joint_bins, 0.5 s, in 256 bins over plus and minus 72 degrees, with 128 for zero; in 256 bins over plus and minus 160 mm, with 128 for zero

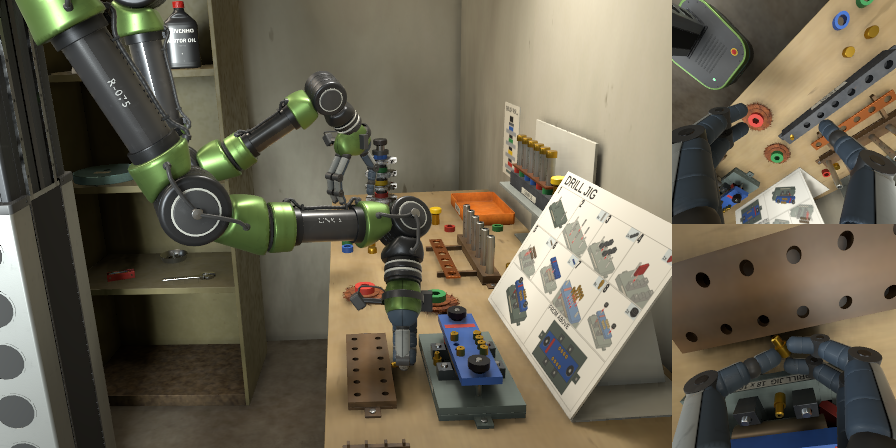R joints -19 17 66 -36 -102 -64, 530 -137 11, 1 0 -100, 17 99 0, 3, tips 0 -11 129, 12 11 131, -12 6 130. L joints 5 -1 122 -21 -86 -151, 482 297 201, 0 0 -100, 77 64 0, 78, tips 0 48 146, 12 -47 147, -12 -47 147. Torso joints 766. Base. Camera 410 -1038 531, 2 96 -29, 100 -3 -4

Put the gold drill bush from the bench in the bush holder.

128 127 130 128 127 127 0 128 128 128 128 128 128 128 128 128 128 128 128 128 128 128 159 128 128 128 128 128 128 128 128 128 128 128 128 128
